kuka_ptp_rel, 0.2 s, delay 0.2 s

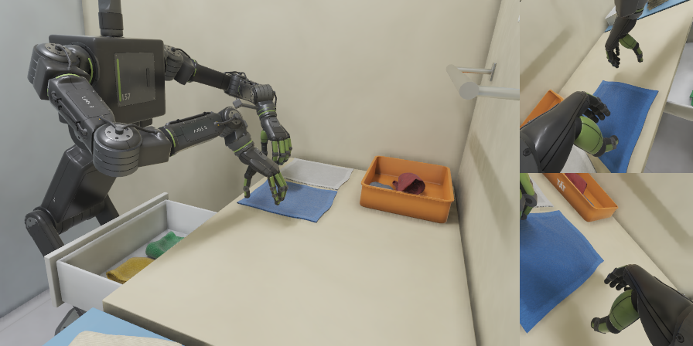R joints 63 21 -76 97 34 -78 60, 519 -7 891, -1 -2 -100, 97 23 -1, 70, tips 15 4 124, 21 89 125, 4 89 125, -12 90 122, -27 90 109. L joints 54 62 -62 117 65 -56 17, 454 200 924, -2 -3 -100, -81 59 -1, 40, tips 15 -20 124, 21 -75 125, 4 -74 126, -12 -75 122, -28 -76 109. Torso joints 441. Base. Camera 859 -877 1293, -35 87 -34, 92 39 5

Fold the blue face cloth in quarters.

R: PTP_REL {A1 -0.76, A2 -5.14, A3 -0.74, A4 -6.04, A5 -3.00, A6 -0.14, A7 3.70}
R: GRIP(69.9)
L: PTP_REL {A1 1.70, A2 -0.08, A3 -0.61, A4 -4.02, A5 1.21, A6 0.15, A7 0.62}
L: GRIP(39.8)
